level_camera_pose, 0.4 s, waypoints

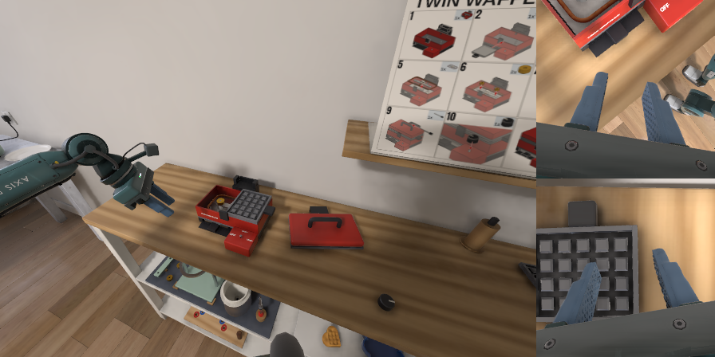R 714 476 191, 49 87 -9, -11 -4 -99, 52. L -262 366 388, 47 87 16, 32 0 -95, 36. Base. Head 4 36. Camera 523, 0 58 81, 100 0 0
R678619298549587491489496401052 L435591347547587516532500405036 B500500500 E500500

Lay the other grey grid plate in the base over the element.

R696620307554583485473500404052 L435592347 E500501
